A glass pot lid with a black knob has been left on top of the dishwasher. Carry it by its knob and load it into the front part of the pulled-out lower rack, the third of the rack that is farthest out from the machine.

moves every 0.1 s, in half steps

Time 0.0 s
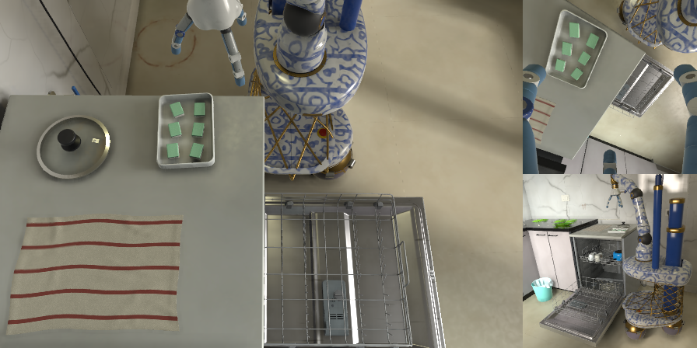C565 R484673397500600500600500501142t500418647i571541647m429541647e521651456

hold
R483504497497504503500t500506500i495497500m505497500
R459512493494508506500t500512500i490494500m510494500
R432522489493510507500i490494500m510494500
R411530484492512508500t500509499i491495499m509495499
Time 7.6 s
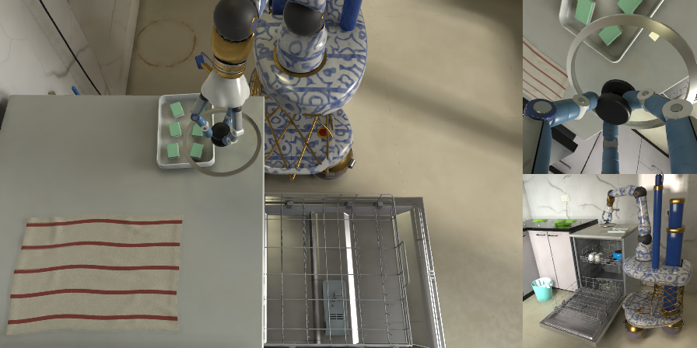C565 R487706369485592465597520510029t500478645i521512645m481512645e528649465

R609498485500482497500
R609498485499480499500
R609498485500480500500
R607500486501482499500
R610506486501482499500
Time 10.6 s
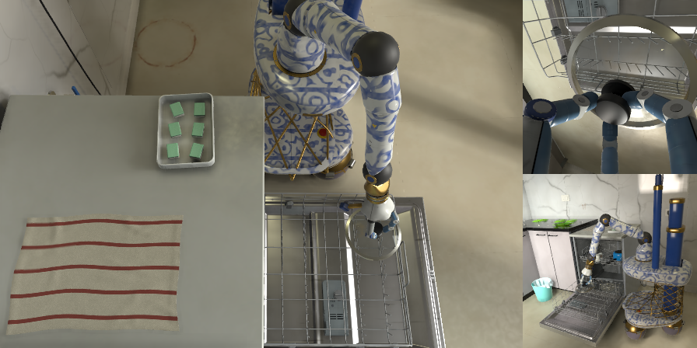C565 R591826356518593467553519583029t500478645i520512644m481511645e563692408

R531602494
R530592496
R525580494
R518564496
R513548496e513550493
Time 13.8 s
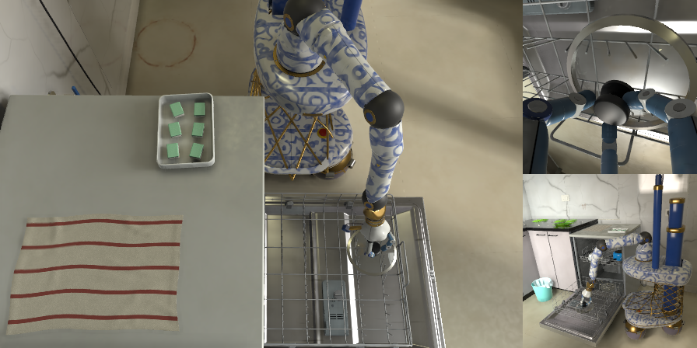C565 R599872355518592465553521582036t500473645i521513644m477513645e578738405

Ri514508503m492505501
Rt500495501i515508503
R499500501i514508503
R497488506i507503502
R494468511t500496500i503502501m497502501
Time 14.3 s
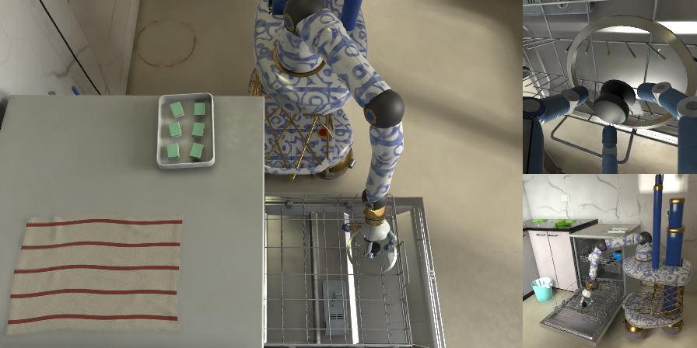C565 R598871356518592465553521582060t500465647i537522647m469517646e578737405

R493448516t500490500i504502500m492505501
R490432518t500485500i507504499m487508500
R491414514t500483500i512507500m484509500
R494402508t500484500i512507500m485509500
R497406506m490506500
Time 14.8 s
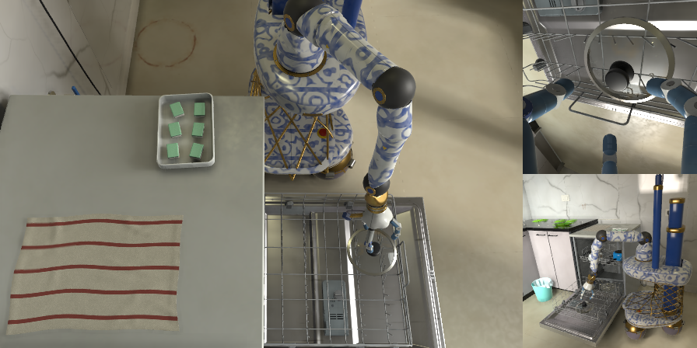C565 R597851359518592465553521582092t500446647i548527647m454527647e579716407

R499422504
R500456500
R500484500
hold
R500500500
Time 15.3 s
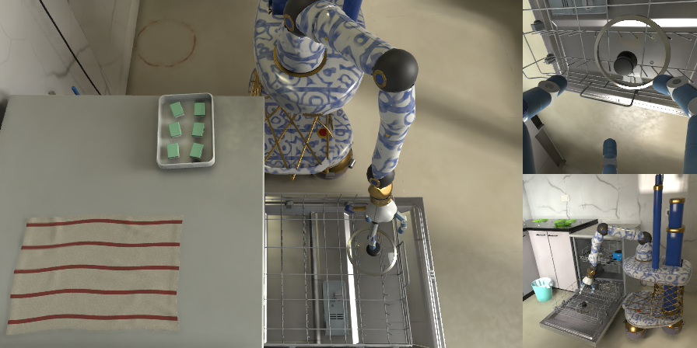C565 R596840360518592465553521582103t500441647i552530647m449530647e577706409

hold
hold
hold
hold
hold
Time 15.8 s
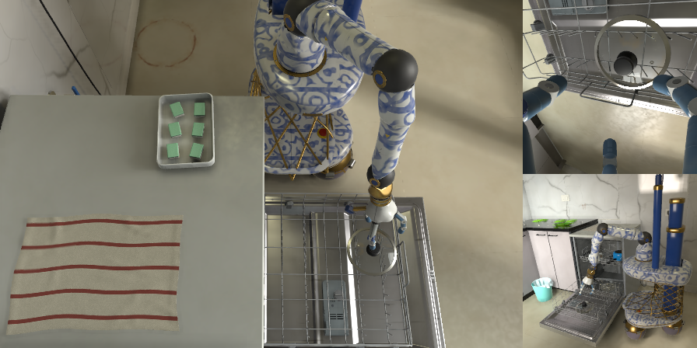C565 R596840360518592465553521582103t500441647i552530647m449530647e577706409

hold
hold
hold
hold
hold
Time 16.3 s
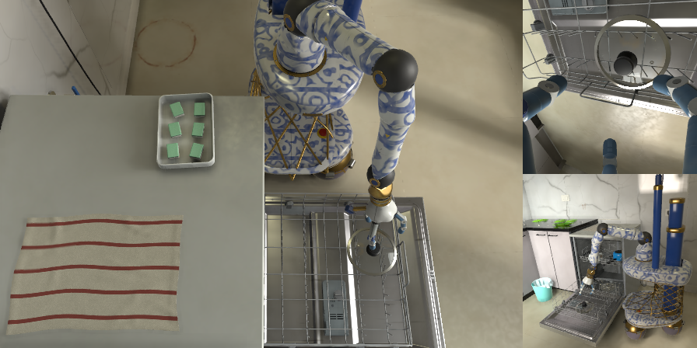C565 R596840360518592465553521582103t500441647i552530647m449530647e577706409

done
